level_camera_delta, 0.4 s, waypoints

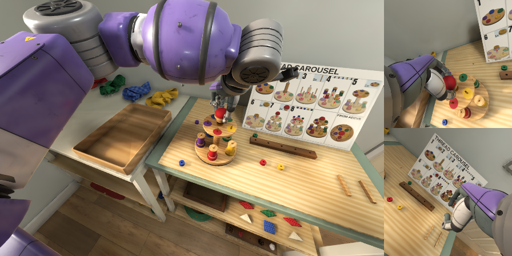R 466 205 199, 0 100 0, 17 0 99, 12, tips 17 28 106, 18 66 108, 6 43 74, -10 40 66. L 97 249 332, 0 100 1, 18 1 -98, 39, tips 15 -20 124, 24 -74 125, 6 -74 125, -10 -43 56. Base. Head 20 43. Camera 437, 0 68 73, 100 0 0

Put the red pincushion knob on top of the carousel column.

R500500500500500500501t500500500i499500500m500500500r500500500 L500503500501500500485t501483496i499510498m500508497r500500500 B500500500
